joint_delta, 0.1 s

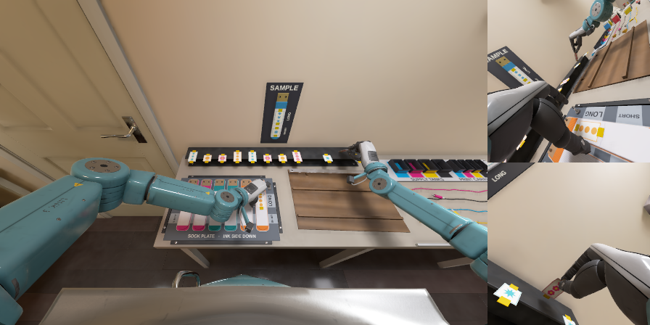R joints 28 53 -48 69 95 26 -24, 604 -458 129, 77 -1 -64, 64 -13 76, 0, tips 15 38 124, 17 49 125, 6 44 66. L joints 66 17 -113 97 -11 -44 94, 423 -67 57, 26 -25 -93, -69 63 -36, 58, tips 15 3 124, 15 -96 125, 6 -43 74. Torso joints 425. Base. Head 0 50. Camera 111 0 627, 64 0 -77, 0 -100 0

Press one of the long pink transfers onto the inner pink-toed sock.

R500500500500499500501500t501504499i500499499m500500500 L489478513506555420497487t500491496i500512491m500500500 E500500
